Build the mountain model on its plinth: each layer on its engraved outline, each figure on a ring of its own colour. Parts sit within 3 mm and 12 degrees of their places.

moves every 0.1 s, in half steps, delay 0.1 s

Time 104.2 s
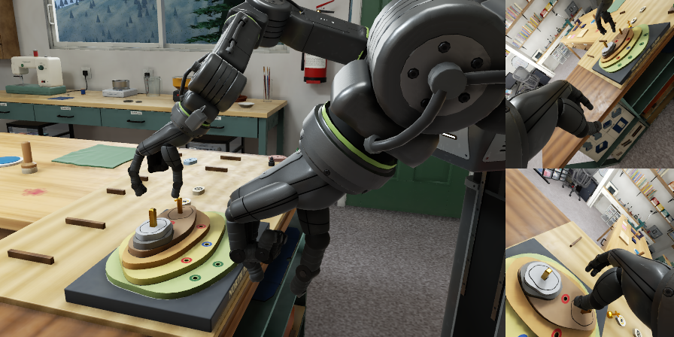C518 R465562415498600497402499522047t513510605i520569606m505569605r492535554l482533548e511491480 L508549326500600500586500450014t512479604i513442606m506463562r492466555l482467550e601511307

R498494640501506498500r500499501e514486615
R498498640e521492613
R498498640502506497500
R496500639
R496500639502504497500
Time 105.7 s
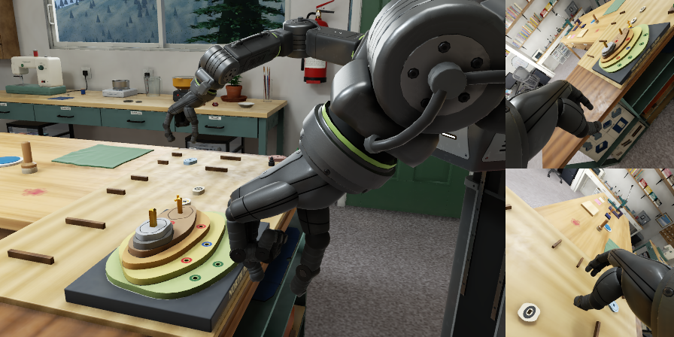C518 R462560504500600498405500532047t513510605i520569606m505569605r492534555l482533550e540502548 L508549326500600500586500450014t512479604i513442606m506463562r492466555l482467550e601512307

R497508635
R497518635503504500500
R497528632503504500500
R498540623503506500500
R499552609
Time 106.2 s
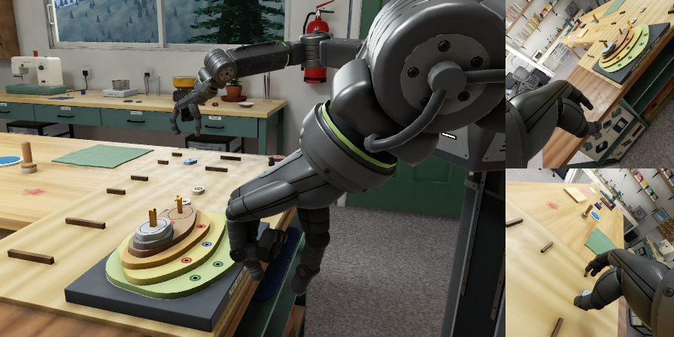C518 R461563533500600499406500535047t513510605i520569606m505569605r492534555l482533550e552510556 L508549326500600500586500450014t512479604i513442606m506463562r492466555l482467550e601512307

R500562584
R500564557502502501500
R500556530
R500544513
R502528504
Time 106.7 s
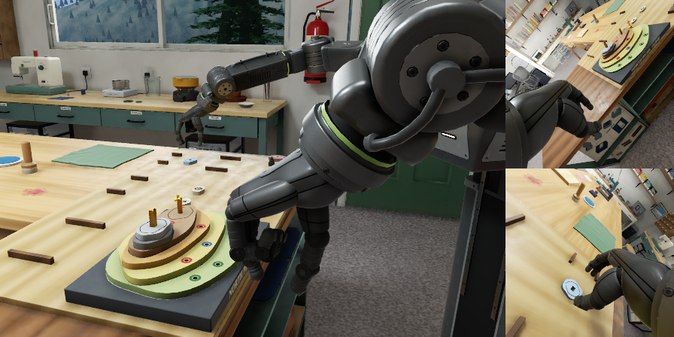C518 R460576550500600500407500537047t513510605i520569606m505569605r492534555l482533550e554512557 L508549326500600500587500450014t512479604i513442606m506463562r492466555l482467550e601512307

hold
R502502501
hold
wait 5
R502498497
hold
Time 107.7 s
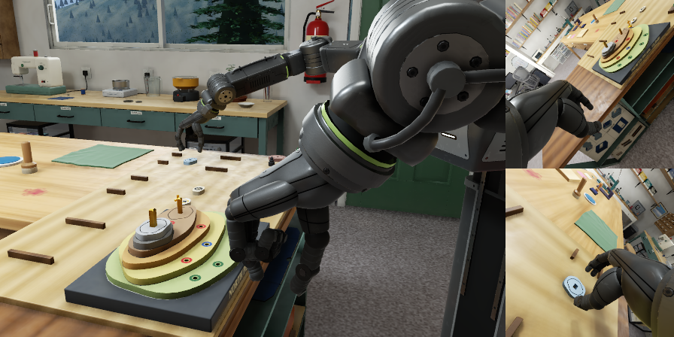C518 R460580551500600500407500537047t513510605i520569606m505569605r492534555l482533550e553513556 L508549326500600500587500450014t512479604i513442606m506463562r492466555l482467550e601512307

R502498497
hold
hold
hold
R501514498
R500528497
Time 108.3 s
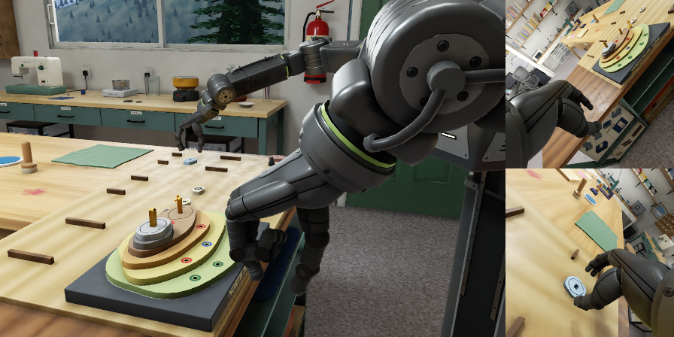C518 R460580550500600500407500537047t513510605i520569606m505569605r492534555l482533550e553513556 L508549326500600500586500450014t512479604i513442606m506463562r492466555l482467550e601512307

R500536497
R501536498
R503530500
R502524501
hold
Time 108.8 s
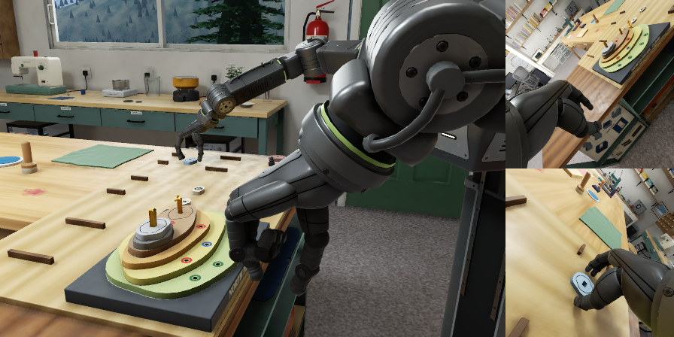C518 R460587550500600500407500537047t513510605i520569606m505569605r492534555l482533550e551513555 L508549326500600500586500450014t512479604i513442606m506463562r492466555l482467550e601512307

hold
R501500498
Rt500503500i500497500m500497500
Rt500505500i500495500m500495500
hold
Rt500504500i500494500m500495500
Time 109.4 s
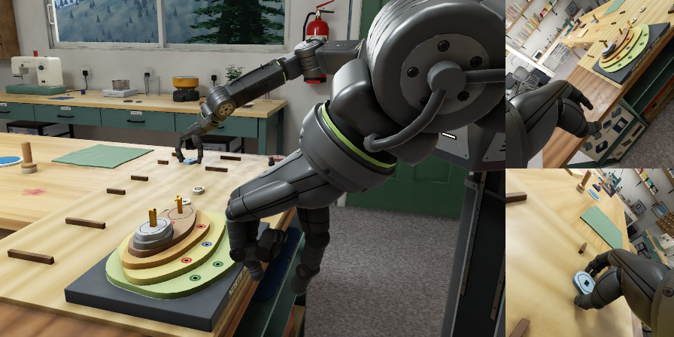C518 R460588550500600500407500537042t513512605i520567606m505565605r492534555l482533550e550514555 L508549326500600500587500450014t512479604i513442606m506463562r492466555l482467550e601512307

Rt500505500i499494500m500495500
Ri499493500m500495500
Rt500505500i500493500m500495500
Rt500505499i500492499m500495500
Rt499500500i500491499m500499500
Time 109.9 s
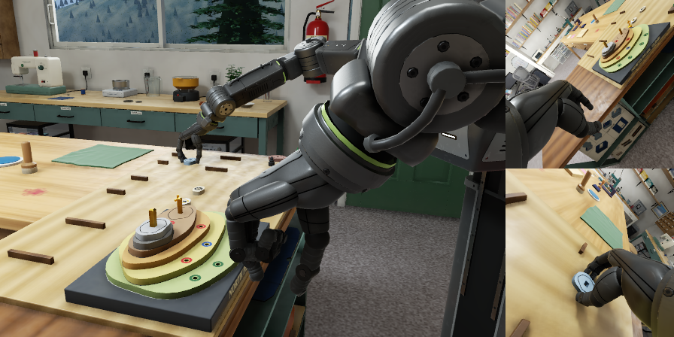C518 R460588550500600500407500537032t513516605i520561606m505559605r492534555l482533550e550514555 L508549326500600500587500450014t512479604i513442606m506463562r492466555l482467550e601512307

Rt500504499i499495499m500499499
Rt500507499m500498499r500500498l500500499
Rt501508499l500500498
Rr500500497
Rt501506499l501500498
